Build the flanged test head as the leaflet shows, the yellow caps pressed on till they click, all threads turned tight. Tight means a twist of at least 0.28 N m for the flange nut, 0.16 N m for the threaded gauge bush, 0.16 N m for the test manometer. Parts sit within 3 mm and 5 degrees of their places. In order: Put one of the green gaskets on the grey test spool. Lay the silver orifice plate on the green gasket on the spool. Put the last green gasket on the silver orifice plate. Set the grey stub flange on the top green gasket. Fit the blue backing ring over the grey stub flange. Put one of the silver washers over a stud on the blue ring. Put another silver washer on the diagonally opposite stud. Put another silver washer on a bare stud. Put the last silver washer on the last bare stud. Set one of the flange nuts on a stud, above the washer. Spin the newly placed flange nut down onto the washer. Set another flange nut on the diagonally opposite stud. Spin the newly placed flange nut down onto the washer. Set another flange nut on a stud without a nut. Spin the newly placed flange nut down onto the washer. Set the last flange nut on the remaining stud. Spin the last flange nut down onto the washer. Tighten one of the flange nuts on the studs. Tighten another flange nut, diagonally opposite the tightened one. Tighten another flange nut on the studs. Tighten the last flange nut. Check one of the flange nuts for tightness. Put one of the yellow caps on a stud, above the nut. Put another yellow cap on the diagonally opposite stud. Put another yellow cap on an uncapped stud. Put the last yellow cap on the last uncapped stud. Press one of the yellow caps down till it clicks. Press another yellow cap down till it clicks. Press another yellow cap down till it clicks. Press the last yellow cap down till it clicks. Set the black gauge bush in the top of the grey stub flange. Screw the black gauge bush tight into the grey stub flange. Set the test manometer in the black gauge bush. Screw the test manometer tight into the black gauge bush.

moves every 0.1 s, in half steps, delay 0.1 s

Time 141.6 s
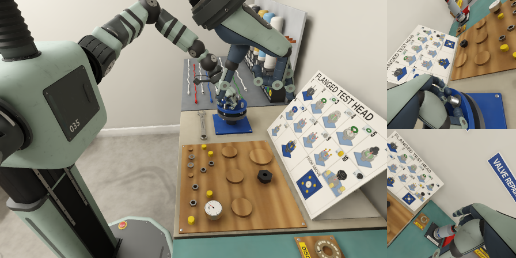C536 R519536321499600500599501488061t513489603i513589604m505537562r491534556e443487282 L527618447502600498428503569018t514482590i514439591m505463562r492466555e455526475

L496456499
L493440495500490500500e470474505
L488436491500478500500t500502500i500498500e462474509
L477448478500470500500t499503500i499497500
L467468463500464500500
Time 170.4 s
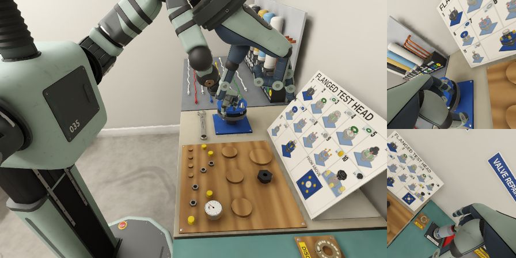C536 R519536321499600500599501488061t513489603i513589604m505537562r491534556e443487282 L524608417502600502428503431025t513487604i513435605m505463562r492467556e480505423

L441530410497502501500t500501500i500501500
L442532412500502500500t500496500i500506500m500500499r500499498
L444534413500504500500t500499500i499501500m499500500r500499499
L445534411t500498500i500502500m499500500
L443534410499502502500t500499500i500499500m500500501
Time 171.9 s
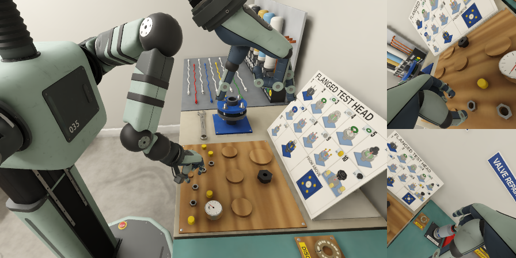C536 R519536320499600500599501488061t513489603i513589604m505537562r491534556e443487282 L492629365501600500424501435021t513484604i513437605m505464563r492466555e479526373

hold
hold
L499500504
L500500504
hold
hold
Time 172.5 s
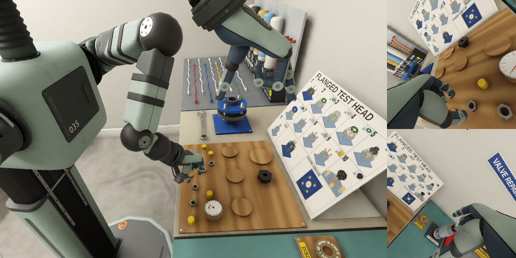C536 R519536320499600500599501488061t513489603i513589604m505537562r491534556e443487282 L492629365501600500424501435021t513484604i513437605m505464563r492466555e479526373

L497500501500502500500
L498506499500506500500
L498514499500512500500
L499522497500518500500
L500526496500520500500e510528502
L501528496500514500500e516532509
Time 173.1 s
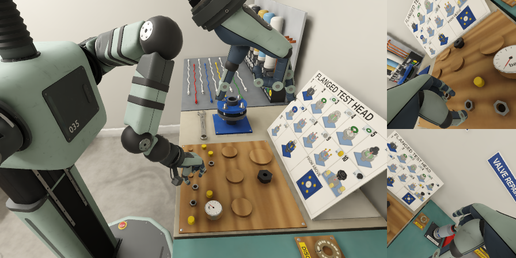C536 R519536320499600500599501488061t513489603i513589604m505537562r491534556e443487282 L492633364501600500418501443021t513484604i513437605m505464563r492466555e480530372

L500526500e514534508
L499524502498502499500
L497524501
L497514501500500500500
L497504501
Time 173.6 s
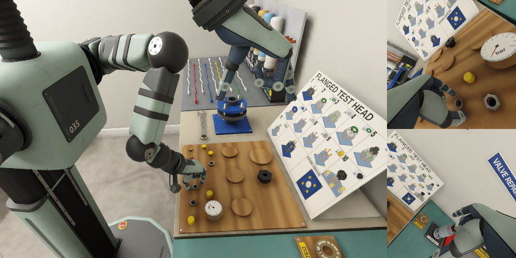C536 R519536320499600500599501488061t513489603i513589604m505537562r491534556e443487282 L493640364501600500415501447021t513484604i513438605m505464563r492466555e482536372

hold
Lt500499500i500502500
Lt500495500i500505500
hold
Li500505500
Lt500496500i500506500
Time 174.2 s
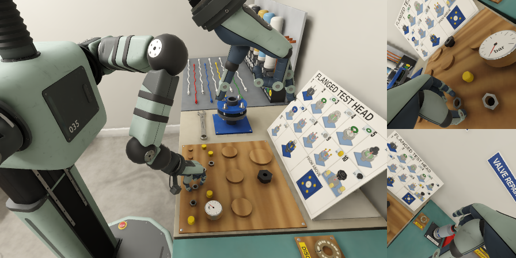C536 R519536320499600500599501488061t513489603i513589604m505537562r491534556e443487282 L493640364501600500415501447016t513480604i513439606m505464563r492466555e482536372

Lt500496500i500506500
Lt500496500i500507499
Lt500496500i501508499
Lt500497500i501508499
Lt500496500
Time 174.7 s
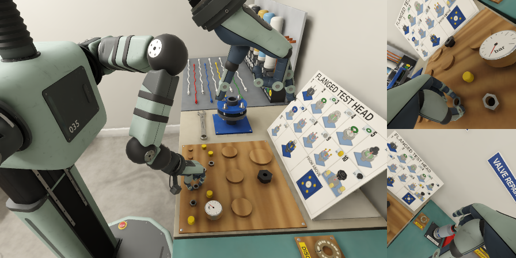C536 R519536320499600500599501488061t513489603i513589604m505537562r491534556e443487282 L493640364501600500415501447008t513475604i513445605m505464563r492466555e482536372

Lt500498499i500502499m500500499
Lt500493498i501507498m500500498r500500499
Lt501488496i502512496m500500497r500500497
Lt501487496i502514496
Lt501487496m500500497
Lm500500497r500500498
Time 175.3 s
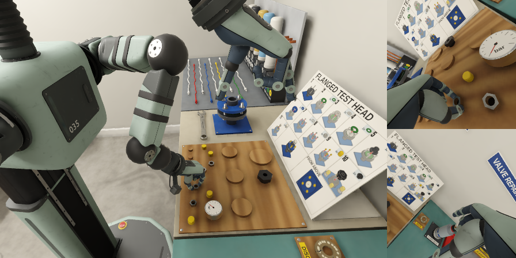C536 R519536320499600500599501488061t513489603i513589604m505537562r491534556e443487282 L493640364501600500415501447006t513473604i513447605m505463560r492466552e482536372

Lr500500498
Li502514495m500500497r500500498
hold
Lm500500497r500500498
L497498501
L497492501
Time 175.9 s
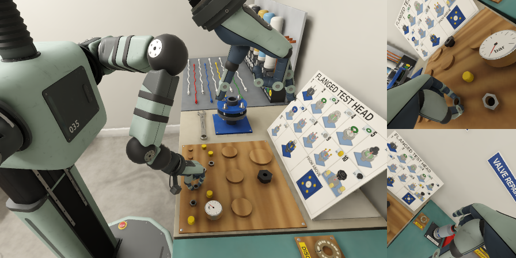C536 R519536320499600500599501488061t513489603i513589604m505537562r491534556e443487282 L493640364500600500415501447006t513474604i513447605m505463555r492466549e482536372

L499474504i502513496m500499498r500499498
L503456510500502500500
L512440530500508500500
L522428552500510500500
L532430571500512500500
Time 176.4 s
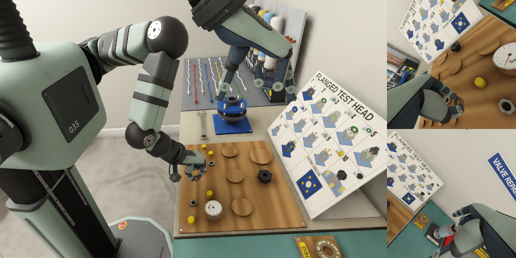C536 R519536320499600501599501488061t513489603i513589604m505537562r491534556e443487282 L495628369500600500413500451006t513474604i513447605m505462553r492465547e483524380

L538440582500512500500
L542450590500512500500
L543456592500512500500e508456630
L545460593500514500500
L545466593500514500500
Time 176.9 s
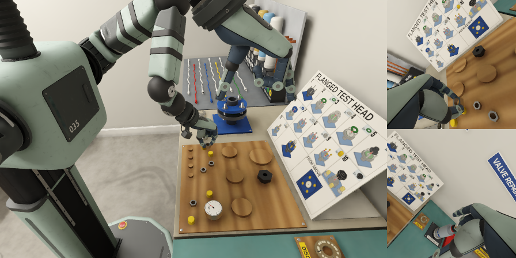C536 R519536320499600500599501488061t513489603i513589604m505537562r491534556e443487282 L507614393500600500408500461006t513474604i513447605m505462553r492465547e485510412

L546468596500512500500
L548468597500512500500
L546472594500514500500
L546474596501514498500e434522637
L548476597501514498500
